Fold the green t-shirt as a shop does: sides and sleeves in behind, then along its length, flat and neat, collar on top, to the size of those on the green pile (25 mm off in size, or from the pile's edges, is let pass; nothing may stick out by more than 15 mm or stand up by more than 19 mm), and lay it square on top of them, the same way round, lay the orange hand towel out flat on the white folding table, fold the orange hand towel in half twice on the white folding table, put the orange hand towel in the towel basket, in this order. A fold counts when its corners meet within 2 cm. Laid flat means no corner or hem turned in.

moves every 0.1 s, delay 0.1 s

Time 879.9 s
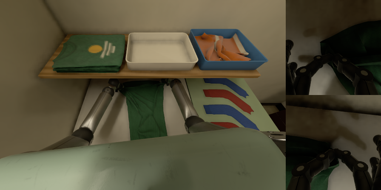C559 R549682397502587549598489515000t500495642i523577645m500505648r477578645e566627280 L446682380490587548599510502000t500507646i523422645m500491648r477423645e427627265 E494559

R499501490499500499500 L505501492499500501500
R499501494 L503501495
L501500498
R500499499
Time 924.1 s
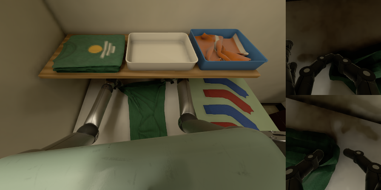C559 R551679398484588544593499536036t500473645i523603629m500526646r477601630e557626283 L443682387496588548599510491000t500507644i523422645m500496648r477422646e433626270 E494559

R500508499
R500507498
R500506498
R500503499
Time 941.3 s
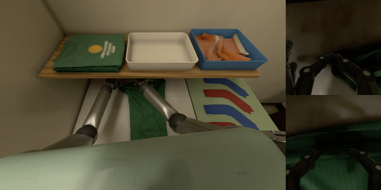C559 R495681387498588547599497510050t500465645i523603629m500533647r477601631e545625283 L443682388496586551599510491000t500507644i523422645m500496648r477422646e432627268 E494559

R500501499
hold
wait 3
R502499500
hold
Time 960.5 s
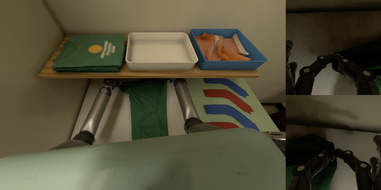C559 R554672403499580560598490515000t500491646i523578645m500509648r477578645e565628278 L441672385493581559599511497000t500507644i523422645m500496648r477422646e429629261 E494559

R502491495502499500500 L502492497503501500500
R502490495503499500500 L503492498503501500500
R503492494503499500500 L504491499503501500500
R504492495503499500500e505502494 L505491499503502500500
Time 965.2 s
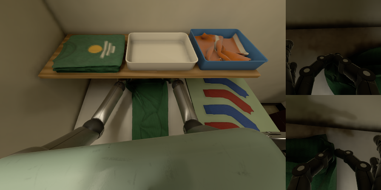C559 R551672402499579562598490514000t500491646i523578645m500508648r477578645e563629276 L463673398494579562599511496000t500507644i523422645m500496648r477422646e440623275 E494559

R491491501499502500500 L509491501499499500500e502494510
R491491501499502499500 L509492501499499500500
R490492500499502499500 L508493502499498500500
R491494500499502500500 L509495501499498500500
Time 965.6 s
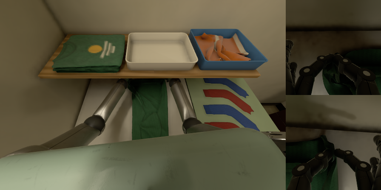C559 R547669402502580560599489511000t500491646i523578645m500509648r477578645e563628279 L467669399493580560599510498000t500507644i523422645m500496648r477422646e442620280 E494559

R491495500499502500500 L509495501
R490496500499502500500 L509495501499499500500
R491495500499502500500 L509496501499498500500
R490496500499502500500 L509496501
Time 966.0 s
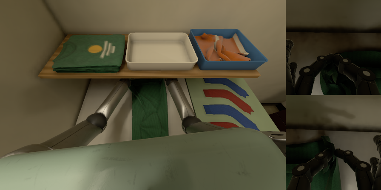C559 R543667403503581559599490508000t500491646i523578645m500509648r477578645e561627281 L471667400491581558599510500000t500507644i523422645m500496648r477422646e444618282 E494559

R491497500 L509496501500499500500
R491497500500502500500 L508497501499499500500
L505498500
R498498499 L501499499500499500500
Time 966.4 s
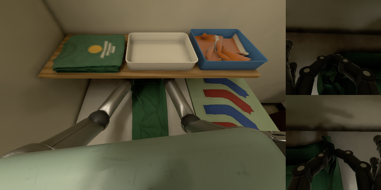C559 R539666403505581558599490506000t500491646i523578645m500509648r477578645e561626283 L475666401491581558599511501000t500507644i523422645m500496648r477422646e447617284 E494559

hold
hold
hold
hold
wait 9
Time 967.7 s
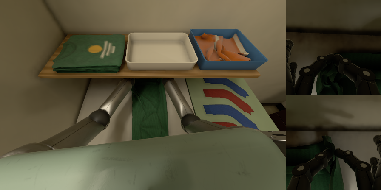C559 R539666403505581558599490505000t500491646i523578645m500508647r477578645e561626283 L475666401490581557599511502000t500507644i523422645m500496648r477422646e447617284 E494559

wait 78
Rm500452461
hold
hold
hold
hold
hold
hold
hold
L501496501501500500500
L503494502502501500500
L504493503502501500500
L504493503502500500500
L505494504503500500500
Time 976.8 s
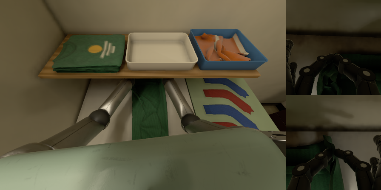C559 R539666403505581558599490505000t500491646i523578645m500508647r477578645e561626283 L476665402490580559599511502000t500507644i523422645m500496648r477422646e447616285 E494559

L506496504
L507497503502501500500
L507498503502500500500
L507499503502500500500
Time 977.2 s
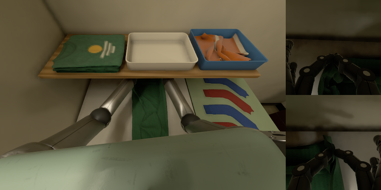C559 R539666403505581558599490505000t500490646i523578645m500508647r477578645e561626283 L479663405491578562599511501000t500507644i523422645m500496648r477422646e449615286 E494559

L507499503502500499500
L506499503502500499500
L506498502502500500500
L503499500
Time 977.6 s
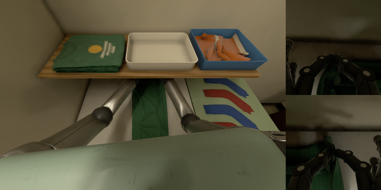C559 R539666403505581558599490505000t500490646i523578645m500508647r477578645e561626283 L482663406491577564599510502000t500507644i523422645m500496648r477422646e451614287 E494559

hold
hold
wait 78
L499498498
Re501502504 Le498502502
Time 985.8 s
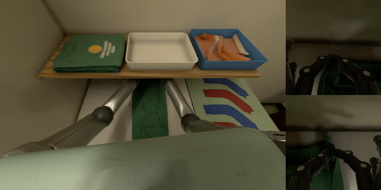C559 R539666403505581558599490505000t500490646i523578645m500508647r477578645e561626283 L483663407491576564599510502000t500507644i523422645m500496648r477422646e451614287 E494559

R499498499e501507504 L499498499e498507503
Re500511505 Le498511503
Re500514505 Le498514503
Re500515505 Le498515503
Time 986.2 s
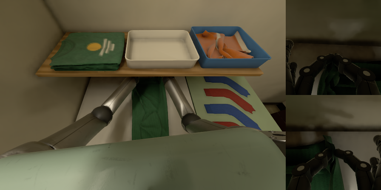C559 R539662403505581558599490505000t500490646i523578645m500508647r477578645e561625283 L483659407491576564599510502000t500507644i523422645m500496648r477422646e450613288 E494559

Re500515506 Le499515504
R500498499e499513506 Le500513504
Re499511505 L500499499e500511503
R499499499e499508505 Le500507503
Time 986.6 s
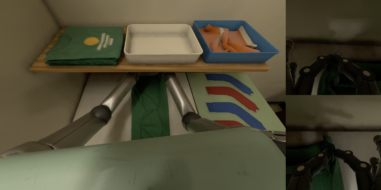C559 R539654403505581558599490505000t500490646i523578645m500508647r477578645e562625284 L483651407491576564599510502000t500507644i523422645m500496648r477422646e449612288 E494559

Re499504504
L499499499
R500499499
hold
hold
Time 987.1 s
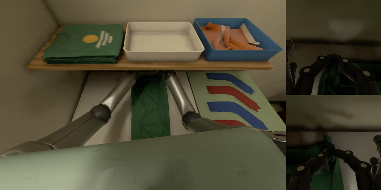C559 R539652403505581558599490505000t500490646i523578645m500508647r477578645e562625285 L483649407491576564599510502000t500507644i523422645m500496648r477422646e449612289 E494559

hold
R498499499 L498499499
R493499500500499500500 L493499498 B500499497
R485499501500498500500 L485499497500498500500 B500497492
R479499501500497500500 L479499496500497500500 B501496487
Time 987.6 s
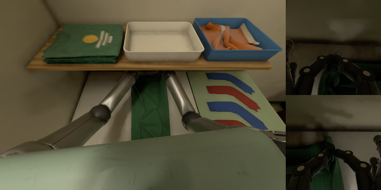C559 R538652403505581558599490506000t500490646i523578645m500508647r477578645e562625286 L482649407491576564599510502000t500507644i523422645m500496648r477422646e448613288 E494559

R475499501500497500500 L475499495500497500500 B501495484
R472499501500497500500 L472500494500496500500 B501494482
R472499500500496500500 L471500493500496500500 B501494482
R475499499500496500500 L474498494500497500500 B501495484
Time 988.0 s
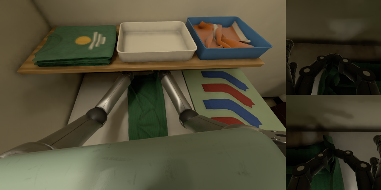C559 R526652404502582558599490511000t500490646i523578645m500508647r477578645e558623288 L470649404487576564599510508000t500507644i523422645m500496648r477422646e442616286 E494559

R481498500 L480499495500498500500 B501496487
R487498500500499500500 L488499496 B500497492
L495499498500499500500
hold
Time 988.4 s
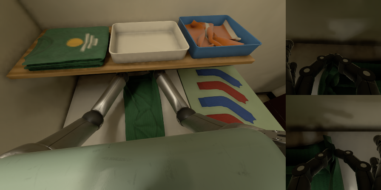C559 R519652404500582558599490514000t500490646i523578645m500508647r477578645e555622290 L463649403486576563599510510000t500507644i523422645m500496648r477422646e439618283 E494559

hold
hold
hold
L500499499
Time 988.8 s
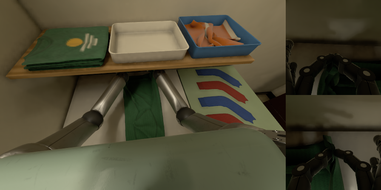C559 R519652405500582558599490514000t500490646i523578645m500508647r477578645e555622290 L463649403486576563599510510000t500507644i523422645m500496648r477422646e439617284 E494559

hold
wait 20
L503500501
R501499499 L507500504501499500500
R502499499 L509501505502498500500
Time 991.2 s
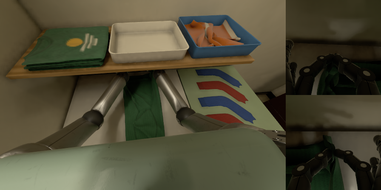C559 R519652405500582558599490514000t500490646i523578645m500508647r477578645e555622290 L464649404486576563599510511000t500507644i523422645m500496648r477422646e439617284 E494559

R503499499 L509502505502498501500
R502499499 L510503505502499501500
R502500499 L510503505502499500500
R502500499 L511504504501498500500
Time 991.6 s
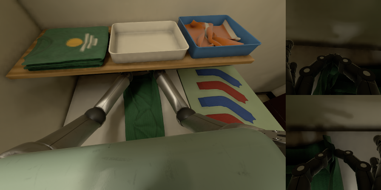C559 R520652405500582558599490514000t500490646i523578645m500508647r477578645e555622290 L468651407483574565599511513000t500507644i523422645m500496648r477422646e442615286 E494559

R503499499 L511505504
R503499499 L511506504501499500500
R503500499 L511508504501499500500
L510509503500498500500
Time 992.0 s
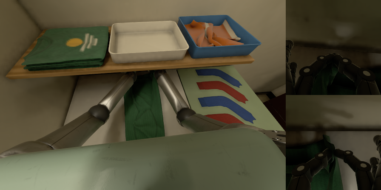C559 R521653405500582558599490514000t500490646i523578645m500508647r477578645e555623289 L473654409482574565598511516000t500507644i523422645m500496648r477422646e448612289 E494559

R502499499 L510509502
R502499499 L508508502500499500500
R502499499 L507508501
R502499499 L506508500500499499500
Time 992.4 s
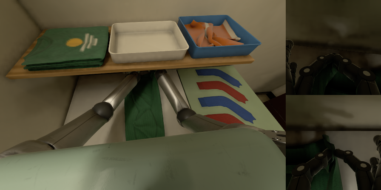C559 R522653405500582558599490514000t500490646i523578645m500508647r477578645e555623289 L477659411480574564598511518000t500507644i523422645m500496648r477422646e453609291 E494559

L506509500
R501499498 L504509500500499500500
R501499499 L504508500
R501499499
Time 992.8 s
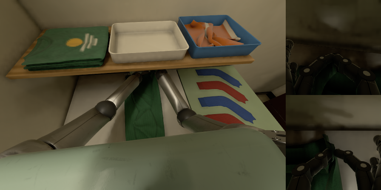C559 R523653404500582558599490514000t500490646i523578645m500508647r477578645e556623289 L479663411480574564598511519000t500507644i523422645m500496648r477422646e456607292 E494559

R500499499 L500500499
hold
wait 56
L498501498500499500500
L496503497499499500500
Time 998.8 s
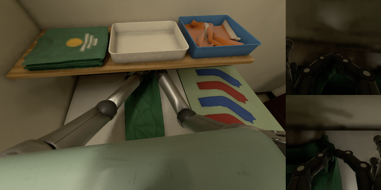C559 R523653404500582558599490514000t500490646i523578645m500508647r477578645e556623289 L480663411480574564598511519000t500507644i523422645m500496648r477422646e457607293 E494559

L496503496
L495504495498500499500
L495505496497499499500
L495505497
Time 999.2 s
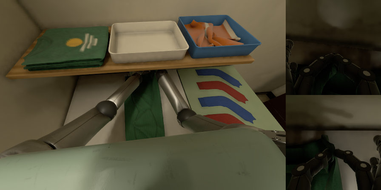C559 R523653404500582558599490514000t500490646i523578645m500508647r477578645e556623289 L478666410480576562598510519000t500507644i523422645m500496648r477422646e456608292 E494559

L496504497498500499500
L496504496498500499500
hold
hold
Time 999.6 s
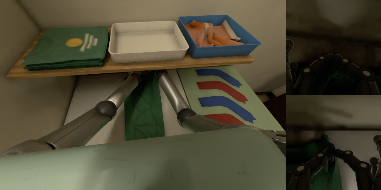C559 R523653404500582558599490514000t500490646i523578645m500508647r477578645e556623289 L477668409480578559598510520000t500507644i523422645m500496648r477422646e456608292 E494559

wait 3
Lt500491495i500495497m500519488r500494497
Lt500503499i500486492m500501495r500484490
L499499499500500499500t500512501i500481489m500487498r500482489
Lt500514502i500483489m500485499r500484489
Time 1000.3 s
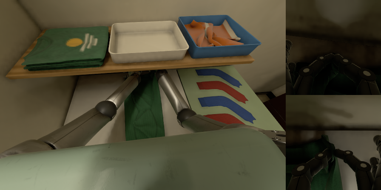C559 R523653404500582558599490514000t500490646i523578645m500508647r477578645e556623289 L476668409480578559598510520000t500508643i523418643m500495648r477417643e456608292 E494559

Lt500514502i500487490m500485500r500487490
L499498498t500507501i500494495m500492501r500492494
L499498498500500499500t500502500i500495495m500498500
Li500496496
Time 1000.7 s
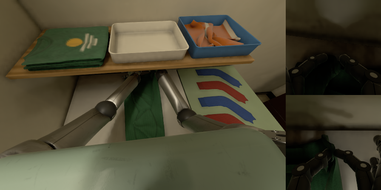C559 R523653404500582558599490514000t500490646i523578645m500508647r477578645e556623289 L476668409481578559598509520024t500522645i523401633m500480647r477398630e456608292 E494559

Li500496497m500501500
hold
hold
hold
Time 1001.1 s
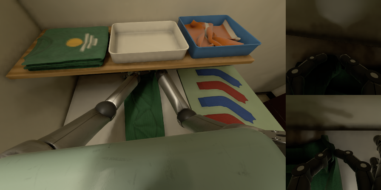C559 R523653404500582558599490514000t500490646i523578645m500508647r477578645e556623289 L476668409481578559598509520023t500521645i523399631m500481647r477398629e456608292 E494559

R498499499 L499493498
R496498499501499499500 L499487498
R495498500 L498485497
R495498500 L498486496e493501501
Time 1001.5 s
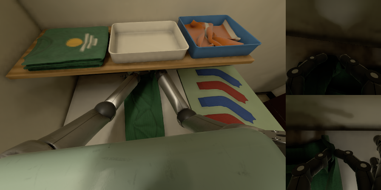C559 R522653404500581558598489515000t500490646i523578645m500508647r477578645e556623289 L476665409481578559598508520022t500521645i523397629m500481647r477398630e454609291 E494559

R494499499 L497486495499500500500
R494499499 L495485494
R494499499 L492485491499500500500
R494498499 L490486489498500500500
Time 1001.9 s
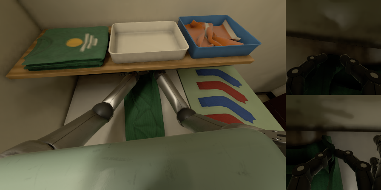C559 R520653405500581558598489515000t500490646i523578645m500508647r477578645e555622289 L475660407481579559598509519022t500521645i523397629m500481647r477398630e451611290 E494559

R493499499 L488488488
R493499500 L488490488498500500500
R493500500 L487492488498501500500
R493500499 L487494488498501499500
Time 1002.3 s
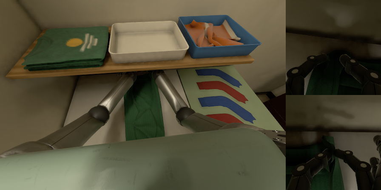C559 R517653405500581558598489515000t500490646i523578645m500508647r477578645e554622291 L470654402482581556598509519022t500521645i523397629m500481647r477398630e445615287 E494559

R494501499 L486496487
R494500499 L487495487499501500500
R495501499 L487496488499502500500
R495501499 L488497489498502500500
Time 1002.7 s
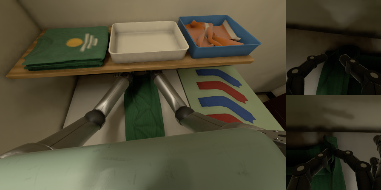C559 R514654405500581558598489515000t500490646i523578645m500508647r477578645e553621291 L464653397483582555598509517022t500521645i523397629m500481647r477398630e440618282 E494559

R495502500 L488498489
R495502500 L488498489499501500500
R496501499 L488498489
R496500499 L489498490499501500500
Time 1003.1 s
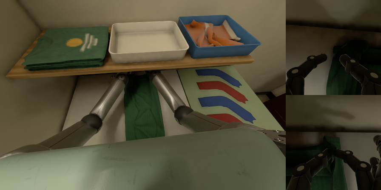C559 R513655405501581558598489515000t500490646i523578645m500508647r477578645e552621292 L460652393484583554599509515022t500521645i523397629m500481647r477398630e437620280 E494559

L494499494
R499500499
L500499499
hold
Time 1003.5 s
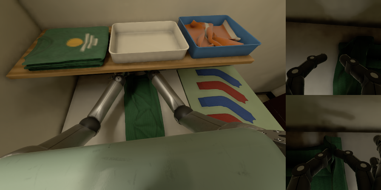C559 R512655405500581558598489515000t500490646i523578645m500508647r477578645e552621292 L457652390485583553599509514022t500521645i523397629m500481647r477398630e435622277 E494559

hold
hold
R497500499500501500500 L499499497
R493502499 L498499495499499500500
R490502500500502501500 L498499493
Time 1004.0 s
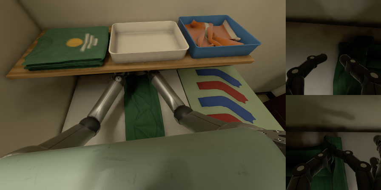C559 R511656405501581558598489514000t500490646i523578645m500508647r477578645e551621292 L457652390485583553599509514022t500521645i523397629m500481647r477398630e435622277 E494559

R490502500 L498498492
R490504499500501500500 L498499491499500499500
R490505499500502500500 L498499492
R490505500 L498499492
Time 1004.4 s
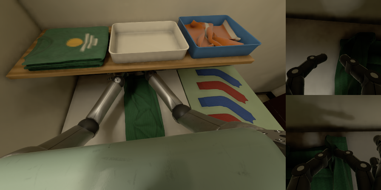C559 R507658405501581558599490512000t500490646i523578645m500508647r477578645e549620293 L456652387485584552599509515022t500521645i523397629m500481647r477398630e434623275 E494559

R490506500500501500500 L497500491499500500500
R490507500 L497499491498500500500
R491507500500501500500 L498499492
R492507499 L498499492499500500500
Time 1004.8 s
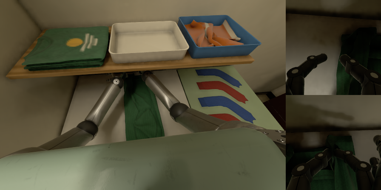C559 R502661406503582558599490510000t500490646i523578645m500508647r477578645e546618295 L455652384485585550599508514022t500521645i523397629m500481647r477398630e432624273 E494559

R492507499 L498499492499500500500
R493506499501501500500 L498499493499500500500
R495506500 L499499494499500500500
L499499496
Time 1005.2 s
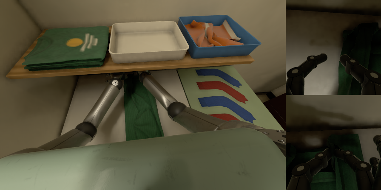C559 R499664406503581558599490509000t500490646i523578645m500508647r477578645e543617295 L454652381486586549599508514022t500521645i523397629m500481647r477398630e431625272 E494559

R499500499
hold
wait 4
L501498499
hold
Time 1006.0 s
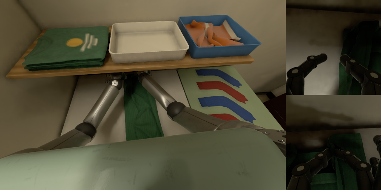C559 R498665406504581558599490509000t500490646i523578645m500507647r477578645e542617295 L453652380486586549599509514022t500521645i523397629m500481647r477398630e430625271 E494559

L501499499
hold
hold
R503500499499500500500
R506501499
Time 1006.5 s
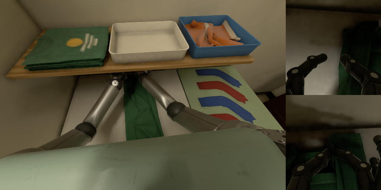C559 R498665406504582558599490509000t500490646i523578645m500508647r477578645e542617295 L454652380486586549599509514022t500521645i523397629m500481647r477398630e430625272 E494559

R507502499499500500500
R507503499499500500500
R506503499499500500500
R506504498499500500500
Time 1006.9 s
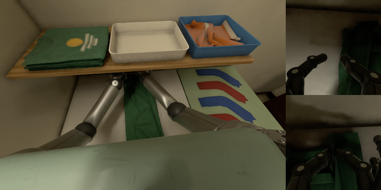C559 R501667406504582557599490509000t500490646i523578645m500508647r477578645e543617295 L454652380486586549599509514022t500521645i523397629m500481647r477398630e430625272 E494559

R505504498498500500500
R503504498
R501502499
R501501499
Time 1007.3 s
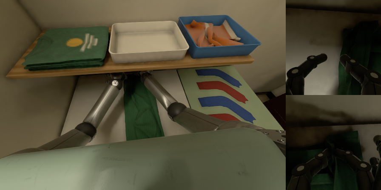C559 R502669406504584555599490509000t500490646i523578645m500508647r477578645e543617295 L454652380486586549599509514022t500521645i523397629m500481647r477398630e430625272 E494559

R501499499
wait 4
R501499499
hold
hold
hold
Rt500533478i500502500m500456466r500502499
Rt500519488i500510496m500473483r500511494
R501499499t500499497i500518490m500499497r500514492
R501499499500500501500t500490499i500519488m500512500r500518489
